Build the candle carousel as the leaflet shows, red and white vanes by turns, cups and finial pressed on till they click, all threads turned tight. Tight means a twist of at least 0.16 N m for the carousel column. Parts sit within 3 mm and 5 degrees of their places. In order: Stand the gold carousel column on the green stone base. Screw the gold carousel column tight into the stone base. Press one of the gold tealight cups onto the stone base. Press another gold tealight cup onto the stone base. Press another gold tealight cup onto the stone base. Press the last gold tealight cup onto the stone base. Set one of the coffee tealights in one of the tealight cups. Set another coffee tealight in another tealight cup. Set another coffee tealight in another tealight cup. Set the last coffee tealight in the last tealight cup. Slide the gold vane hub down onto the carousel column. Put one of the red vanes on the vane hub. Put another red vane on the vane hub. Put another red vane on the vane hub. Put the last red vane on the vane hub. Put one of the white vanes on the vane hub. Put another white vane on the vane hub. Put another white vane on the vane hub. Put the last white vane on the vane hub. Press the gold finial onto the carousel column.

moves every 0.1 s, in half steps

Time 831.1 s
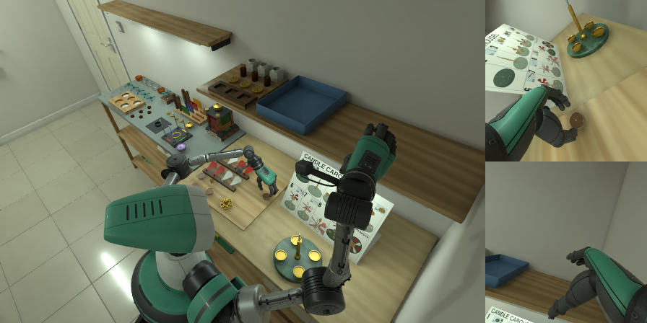C544 R556611371518563575558431544096t515488623i521606624m504606625r487607622l472604602e534682319 L507765470499600500423499564045t515483624i524424625m506423625r490460566l479461559e409719477

hold
hold
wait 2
L498516501500500497500
L496534501
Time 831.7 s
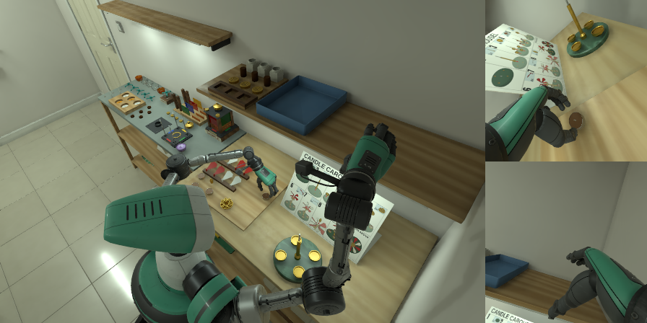C544 R556611371518563575558431544096t515488623i521606624m504606625r487607622l472604602e534682319 L507768470500600500423500564045t515483624i524424625m506423625r490460566l479461559e408720477

L496538501
L497530500499498498500
L500518500
hold
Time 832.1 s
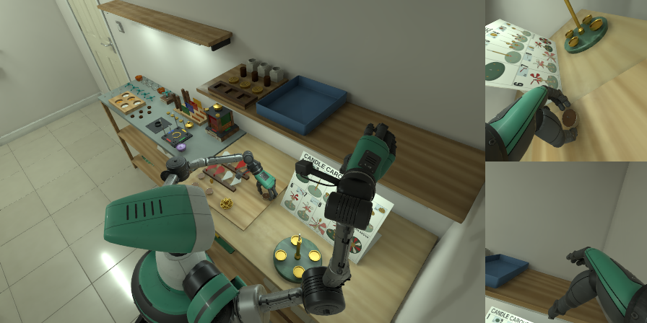C544 R556611371518564575558431544096t515488623i521606624m504606625r487607622l472604602e534682320 L507773470500600500422500563045t515483624i524424625m506423625r490460566l479461559e407723477

hold
hold
Lt500495500i500504500m500505500
hold
Li500504500
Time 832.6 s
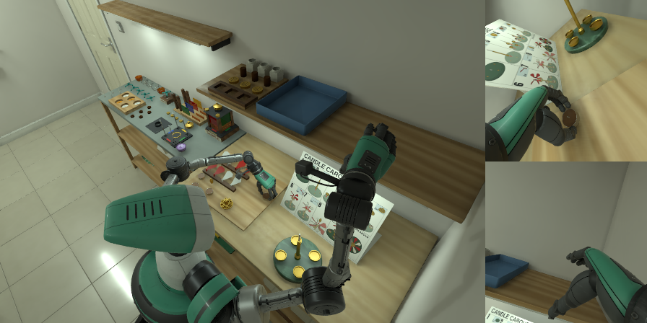C544 R556611371518563575558431544096t515488623i521606624m504606625r487607622l472604602e534682319 L507773470500600500422500563037t515479624i524427625m506427625r490460566l479461559e407723477

Lt500496500i500504500m500505500
Li500504500
Lt500502500i500504500m500505500
Lt500498500i499500500m500501500
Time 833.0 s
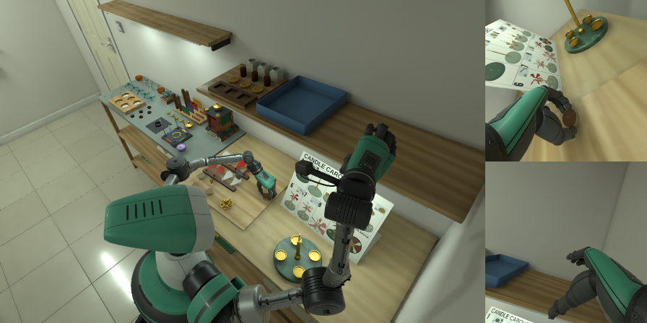C544 R556611371518563575558431544096t515488623i521606624m504606625r487607622l472604602e534682319 L507773470500600500422500563034t515480624i524430625m506431625r490460566l479461559e407723477

Lt500492499i499501500m500502499r500499498l500500499
Lt501487498i499502500m500502499r500500497l501500497
Lt501489498i500503499
Lt501490498i500506499m500506498r500500497
Lr500500497l500500497
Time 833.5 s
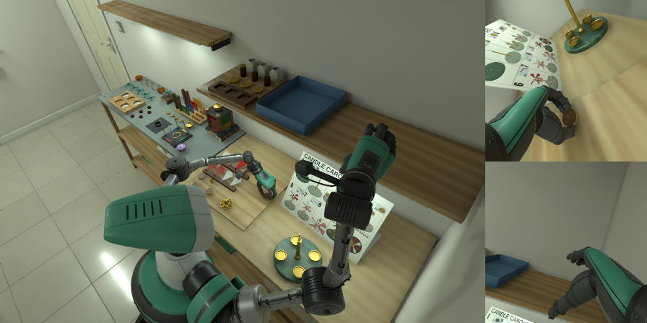C544 R556611371518563575558431544096t515488623i521606624m504606625r487607622l472604602e534682320 L507773470500600500422500563032t515476624i524429625m506430625r491460562l479461557e407723477

Lt500491498
Lr500500497
Lt500490498r500500497l500499498
L499492498
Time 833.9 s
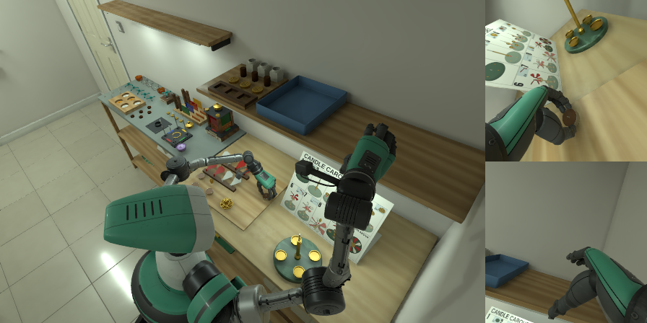C544 R556611371518563575558431544096t515488623i521606624m504606625r487607622l472604602e534682319 L507773470500600500422500563032t515477624i524430625m506430625r491460558l479460553e407723477

L499476498
L502466493500502500500t501490498r499499499l500499499
L504468480500504500500
L513474454499512498500e514488498
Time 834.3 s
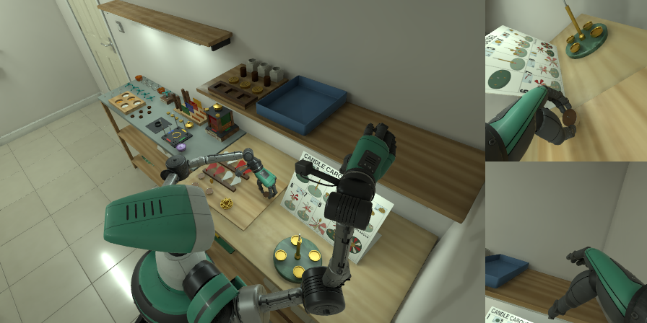C544 R556611371518563575558431544096t515488623i521606624m504606625r487607622l472604602e534682319 L507767467501600500424501565032t515477624i524430625m506430625r490459557l478459552e407721477

L525478425499522498500r500499499l500499499e533490495
L535478400499528498500e547494490
L538480389497530497500e555498486
L543480388497518497500r500498499e556496482
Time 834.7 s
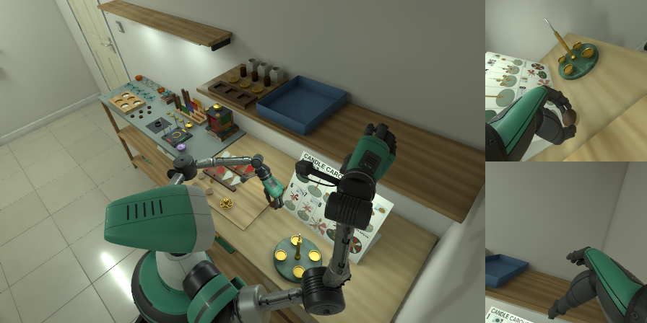C544 R557611371518564575558431544096t515488623i521606624m504606625r487607622l472604602e534682320 L515763446502600498438503579032t515477624i524430625m506430625r490459556l478458551e417719475

L544484387497500497500e551494482
L547486387497486497500e548488482
L548490388497476497500e549484480
L549494393497474497500e551480476
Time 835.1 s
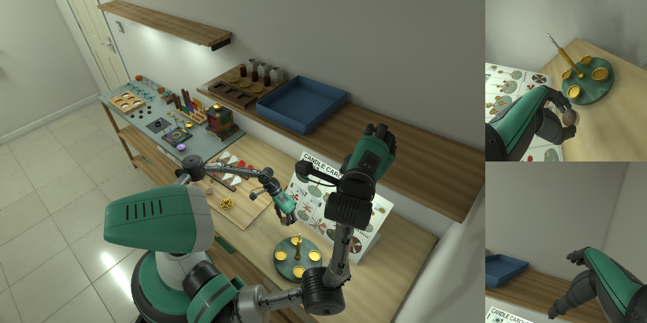C544 R556611371518563575558431544096t515488623i521606624m504606625r487607622l472604602e534682319 L525760422504600497430505571032t515477624i524430625m506430625r490457556l478458551e428717471

L547498400497478497500
L541498416497484497500
L528502438
L518508463499496498500
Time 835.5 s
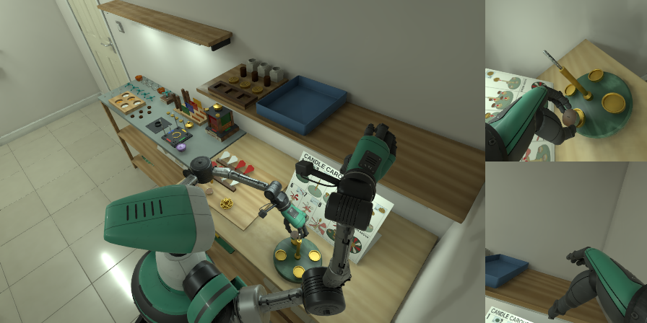C544 R557611371518563575558431544096t515488623i521606624m504606625r487607622l472604602e534682320 L533761406505600496423506564032t515477624i524430625m506430625r490457556l478458551e438714465

L508516485
L502518499
hold
hold
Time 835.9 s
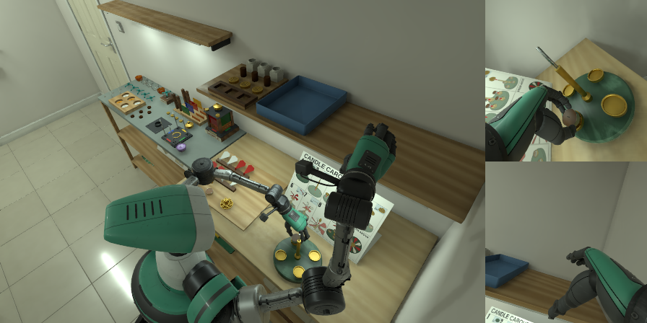C544 R556611371518564575558431544096t515488623i521606624m504606625r487607622l472604602e534682320 L533763405505600496423507563032t515477624i524430625m506430625r490457556l478458551e440716464

hold
hold
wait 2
L503504500505500503500
L506510500511500506500
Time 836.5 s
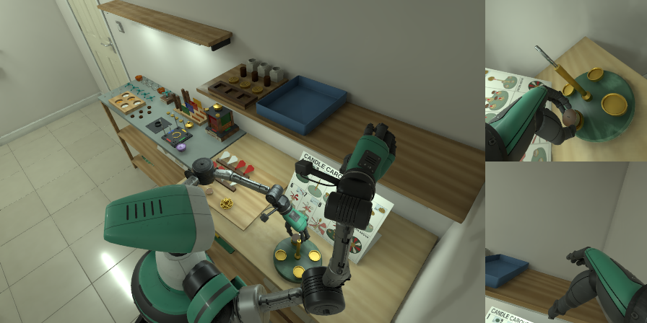C544 R556611371518564575558431544096t515488623i521606624m504606625r487607622l472604602e534682320 L534764405504600498423504564032t515477624i524430625m506430625r490457556l478458551e440716464

L506512498510500505500
L502512499e506492495
L500510500
L498506501
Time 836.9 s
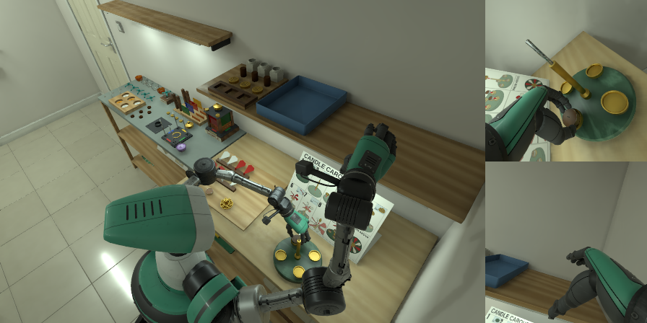C544 R556611371518563575558431544096t515488623i521606624m504606625r487607622l472604602e534682319 L534767405502600502423501564032t515477624i524430625m506430625r490457556l478458551e442714462

hold
L500500500
hold
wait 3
Lt501495499i499503499m500502499
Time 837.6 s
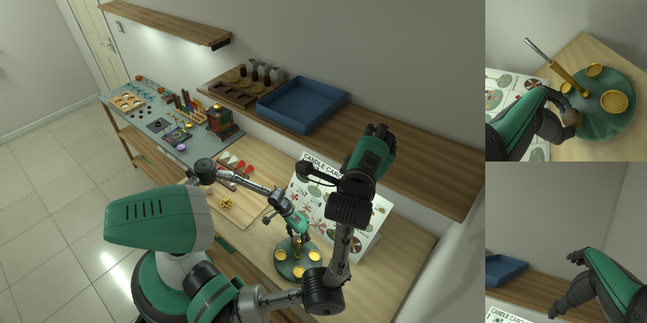C544 R556611371518563575558431544096t515488623i521606624m504606625r487607622l472604602e534682319 L534767405502600501423501564032t515477624i524430625m506430625r490457556l478458551e442715462

L500500500t501500500i500501500m500501500
Lt500501500i500499500m500499500
Lt500501500i500498500m500498500
Lt500502500i500497500m500497500
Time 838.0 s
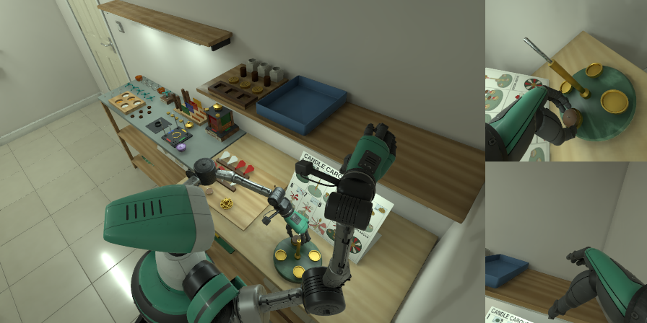C544 R556611371518563575558431544096t515488623i521606624m504606625r487607622l472604602e534682319 L534767405502600501423501564036t516479624i524428625m507429625r490457556l478458551e442715462

hold
Li500498500m500498500
Lr500501502l500500503
Lm500499500r500502506l500501503
Lt499500500r500502505l501502506
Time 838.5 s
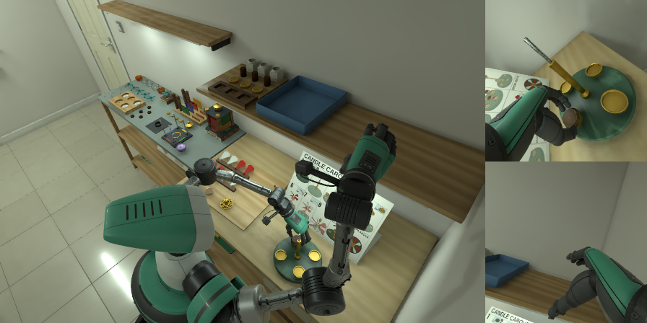C544 R556611371518563575558431544096t515488623i521606624m504606625r487607622l472604602e534682319 L534767405502600501423501564039t516480624i524426625m507426625r490459560l478459554e442715462

Lr500503504l500501503
L499496498r500502503l500500503
L499484498r500501503l500500502
L500468500
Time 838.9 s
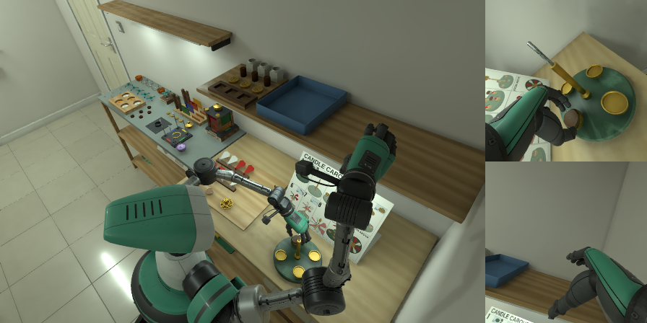C544 R557611371518564575558431544096t515488623i521606624m504606625r487607622l472604602e534682319 L534765405502600501423501564040t515480624i524426625m507426625r490461564l478460558e442714462

L500468500
L500482500r500499501l500500501
Lr500499501
Lr500499501
Lr500500501l501501501
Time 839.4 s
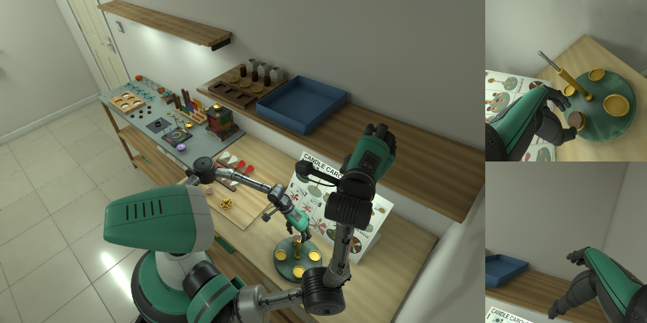C544 R556611371518563575558431544096t515488623i521606624m504606625r487607622l472604602e534682319 L534762405502600501423501564040t515480624i524426625m507426625r490460565l478460559e442712462

L485500510t500502500i500498500m500498500r500500501
L463500530
L436498551500498500500m500498500e435498544
L413498568e409496554
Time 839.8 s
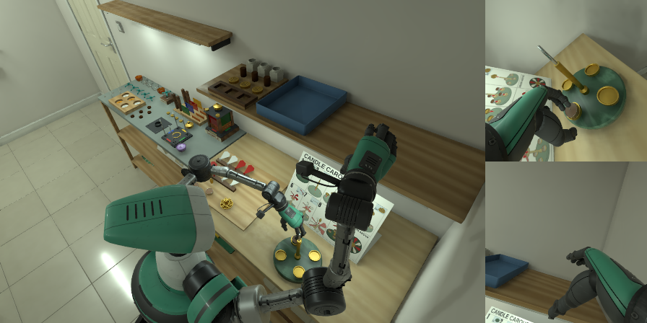C544 R557611371518563575558431544096t515488623i521606624m504606625r487607622l472604602e534682319 L527762411502600502423501563043t515482624i524424625m507424625r490460566l479461560e434713467

L400498580498496501500e392498553
L394498583500494503500e380502545
L393496581500492503500e375502533
L393496581500490503500e370502521
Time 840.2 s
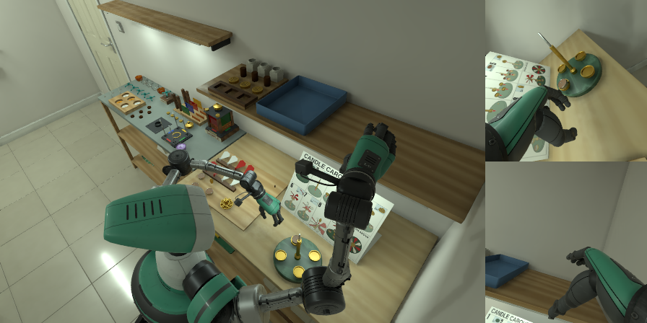C544 R556611371518563575558431544096t515488623i521606624m504606625r487607622l472604602e534682319 L505761428502600501420501560043t515482624i524424625m507424625r490460566l479461560e409713477

L394498583500488503500e372504509
L394498583500488503500e368504496
L394500583498488504500e369504485
L393500581497488503500
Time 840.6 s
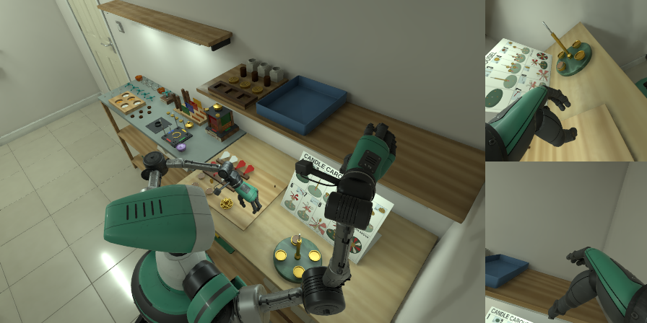C544 R556611371518563575558431544096t515488623i521606624m504606625r487607622l472604602e534682319 L483761446502600501415501552044t515482624i524424625m507424625r490460566l479461560e381713477

L393502581500492503500
L395502584500496503500
L395502584
L394504585
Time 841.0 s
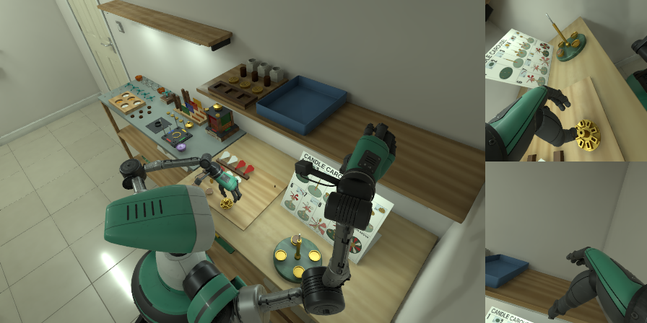C544 R556611371518563575558431544096t515488623i521606624m504606625r487607622l472604602e534682320 L461761463501600501413501549044t515482624i524424625m507424625r490460566l479461560e357715468

L398506584500502503500
L404508582
L418508570
L437506553
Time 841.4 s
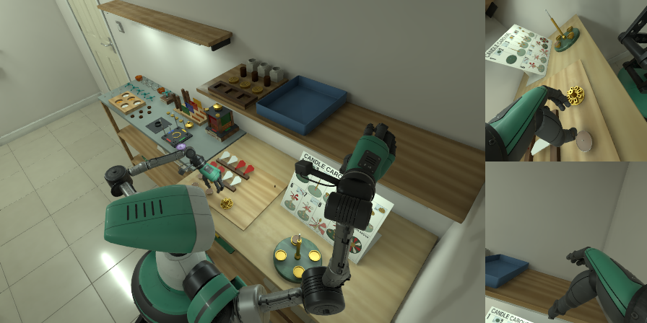C544 R556611371518563575558431544096t515488623i521606624m504606625r487607622l472604602e534682320 L441763480501600500413500549044t515482624i524424625m507424625r490460566l479461560e346714459

L461510534498500501500
L482520516
L495520504
hold
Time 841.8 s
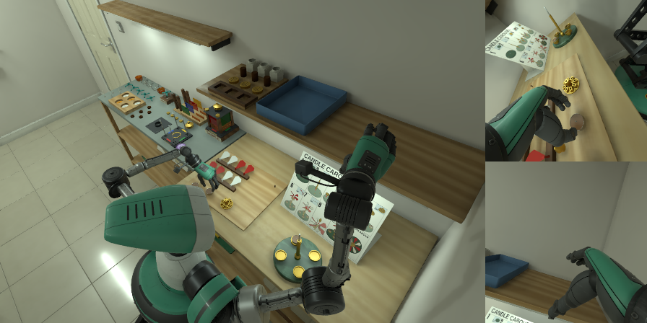C544 R556611371518564575558431544096t515488623i521606624m504606625r487607622l472604602e534682320 L435766484500600500413501549044t515482624i524424625m507424625r490460566l479461560e344714457

L502502499
hold
hold
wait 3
L496514501501498502500
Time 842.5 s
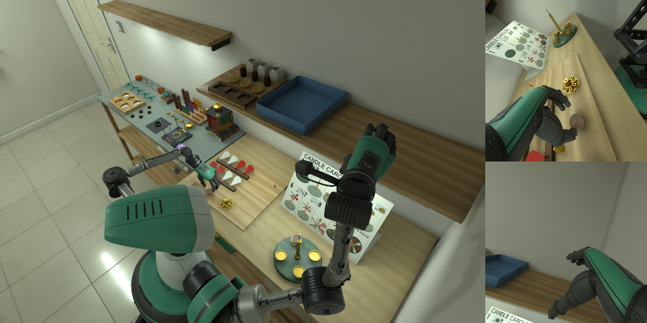C544 R556611371518563575558431544096t515488623i521606624m504606625r487607622l472604602e534682320 L436766484500600500413500549044t515482624i524424625m507424625r490460566l479461560e344714457

L493530501
L491534502
L493528501
L494516500
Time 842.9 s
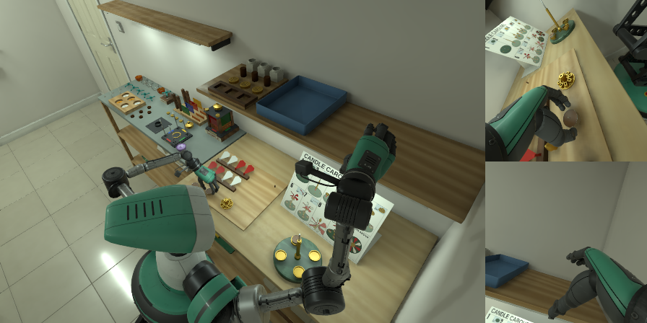C544 R556611371518564575558431544096t515488623i521606624m504606625r487607622l472604602e534682320 L434773484499600500413499549044t515482624i524424625m507424625r490460566l479461560e344714457

hold
hold
hold
Lt500494500i499505500m500505500
hold
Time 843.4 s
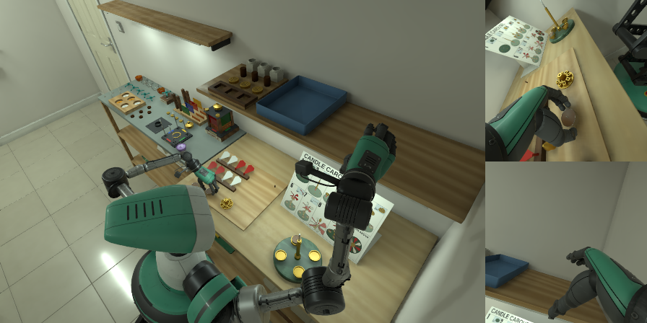C544 R556611371518563575558431544096t515488623i521606624m504606625r487607622l472604602e534682320 L434773484500600500413499549042t515481624i524425625m507425625r490460566l479461560e344714457

L500500500i500505500m500505500
Lt500496500i500505500m500505500
Lt500501500i500505500m499500500
Lt500498500i500501500m500501500
Lt501493499i500502499m500503499r500500498l500500499
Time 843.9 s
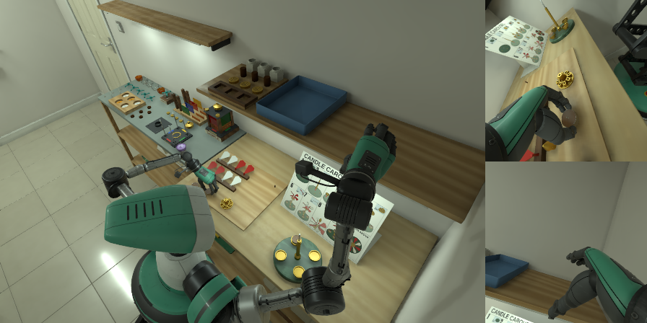C544 R556611371518563575558431544096t515488623i521606624m504606625r487607622l472604602e534682320 L434773484500600500413499549034t515479625i524430626m506429626r490460566l479461560e344714457

Lt501491498r500500497l500500497
Lt501493498
Lt501493499r500500497l501500497
Li499503499r500500497
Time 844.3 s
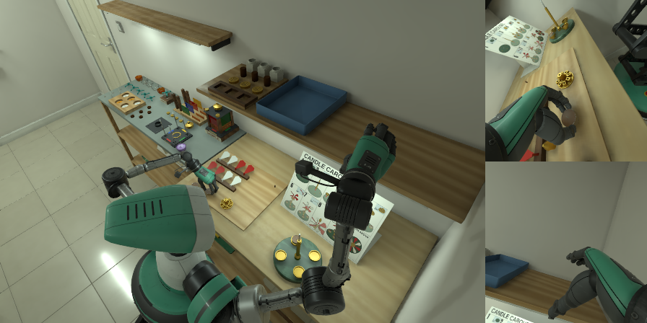C544 R556611371518563575558431544096t515488623i521606624m504606625r487607622l472604602e534682320 L434773484500600500413499549033t515477624i524430625m506429626r490460562l479461556e344714457

Lt500494499r500500497l501499498
Lr500500497l500500498
L500490500
L500474500r500499498l500499498
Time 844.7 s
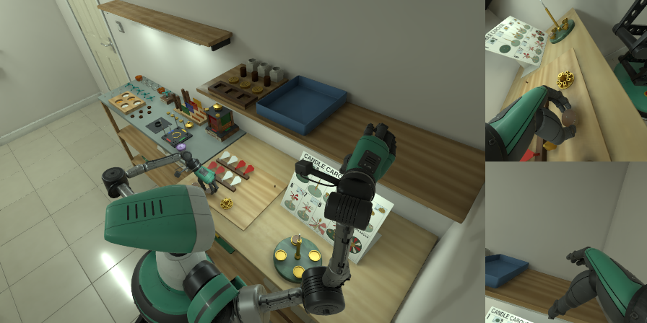C544 R556611371518564575558431544096t515488623i521606624m504606625r487607622l472604602e534682320 L434772484499600500413499549033t515477624i524430625m506429626r491460559l479461554e344714457

L508460493
L520452480500496500500
L521462479i500503500r499499499l500499499e500504503
L511482488e500510503
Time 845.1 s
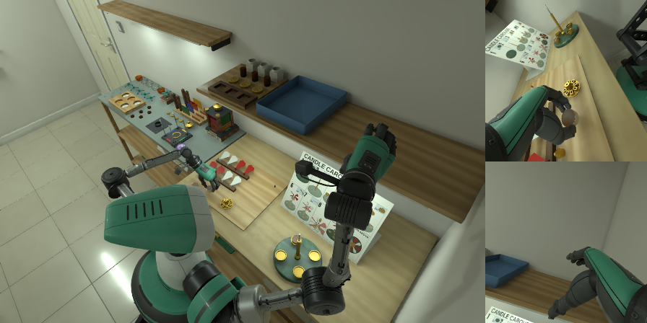C544 R556611371518563575558431544096t515488623i521606624m504606625r487607622l472604602e534682320 L437764481500600501412499547033t515477624i524430625m506429626r490459558l479459553e344714457

Le500504500
L500500500
hold
L516490478
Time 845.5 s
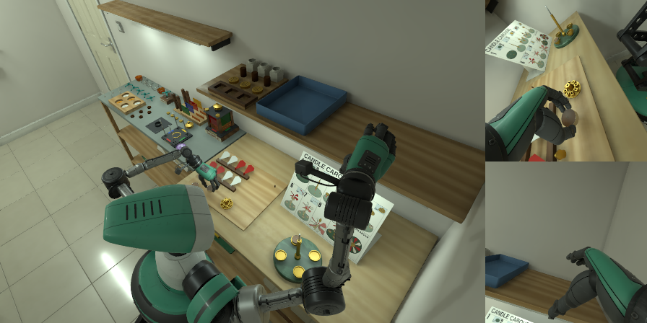C544 R556611371518564575558431544096t515488623i521606624m504606625r487607622l472604602e534682319 L438764481499600500412499547033t515477624i524430625m506429626r490459558l479459552e344714457

L546474443500498500500
L566468415
L571470403500500497500
L556480421t501493499m500504499r500499500
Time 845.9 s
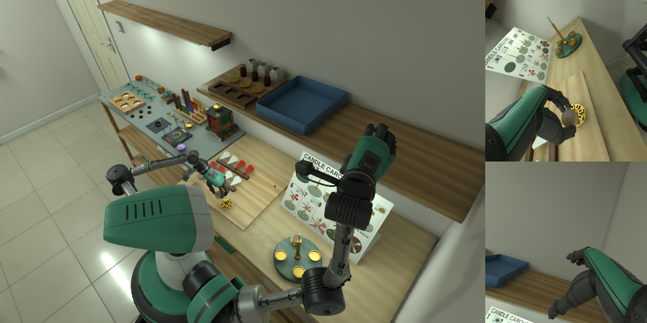C544 R557611371518563575558431544096t515488623i521606624m504606625r487607622l472604602e534682319 L451757463500600501412500547033t515477624i524430625m506429626r490459558l479459552e348714461

L527492461t501492498i499504499r500499499
Lm500505498l500500499
Lt500491498i499505499r500499499
Lr500499499
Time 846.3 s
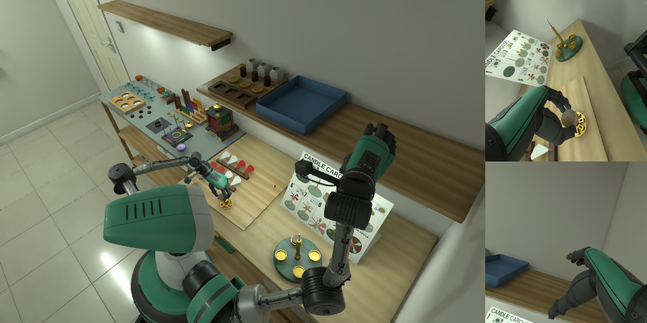C544 R556611371518564575558431544096t515488623i521606624m504606625r487607622l472604602e534682319 L453757461500600500411500547032t515477624i524430625m507429625r490458557l478459552e350713462

hold
L505498493
L528494456
L554488416
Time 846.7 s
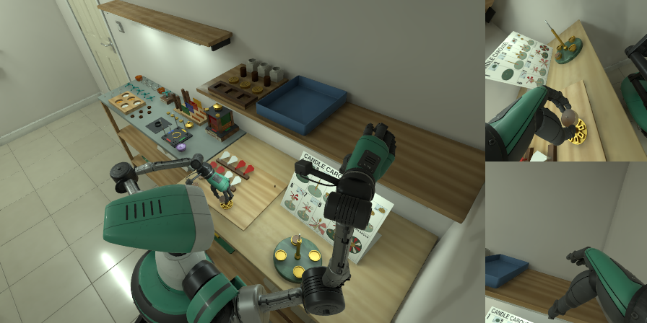C544 R556611371518564575558431544096t515488623i521606624m504606625r487607622l472604602e534682319 L456756454500600500412500547032t515477624i524431625m507429625r490457556l478459551e352713464

L566488397
L562492400t501490498
L537496436m499505499
L511498477
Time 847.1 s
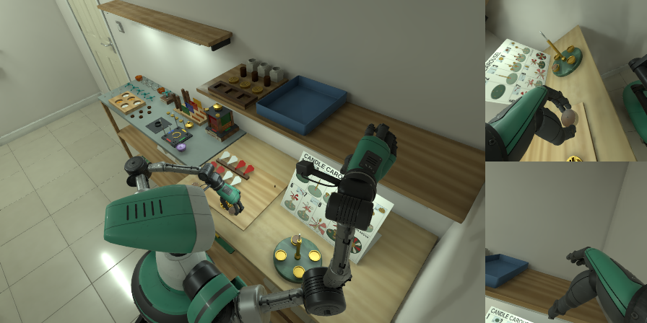C544 R557611371518564575558431544096t515488623i521606624m504606625r487607622l472604602e534682319 L467755438500600501412500547032t515477624i524430625m506429625r490457556l478459551e365713472

hold
hold
hold
hold
